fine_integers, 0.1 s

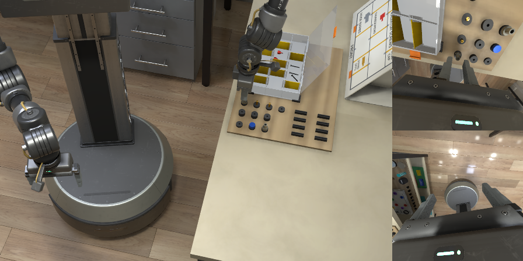R 519 -52 156, 0 0 -100, 0 -100 0, 110. L 170 521 62, 0 0 -100, 95 -30 0, 26. Base. Camera 1341 258 1554, -57 5 -82, 8 100 1
51912,-5226,15647,31410,1,-6,11000,17012,52146,6207,25316,18598,-1,2599,0,0,0

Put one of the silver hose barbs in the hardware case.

51899,-5232,15650,31414,1,-4,11000,16991,52147,6054,25314,18595,9,2599,3,10,-3
